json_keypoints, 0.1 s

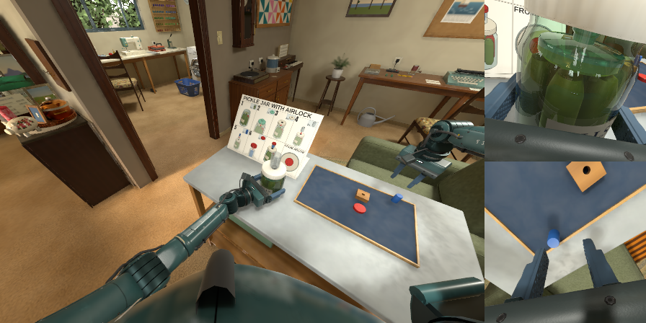R 441 -635 927, 4 -7 -100, 92 40 1, 44. L 535 -185 860, 43 -90 -8, -90 -43 0, 96. Base. Camera 113 -9 1369, 74 -8 -67, -11 -99 0
{"right": {"points": [436.7, -626.6, 1046.7, 412.0, -648.0, 927.0, 470.4, -622.8, 927.3]}, "left": {"points": [482.7, -77.3, 869.3, 482.6, -210.2, 859.9, 586.8, -160.0, 860.1]}, "base": [0.0, 0.0, 0.000]}

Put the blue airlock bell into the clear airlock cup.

{"right": {"points": [429.2, -661.2, 1019.6, 406.6, -684.9, 899.9, 463.6, -656.8, 900.4]}, "left": {"points": [482.7, -77.7, 869.3, 486.3, -208.7, 859.9, 582.7, -162.3, 860.1]}, "base": [0.0, 0.3, 0.000]}
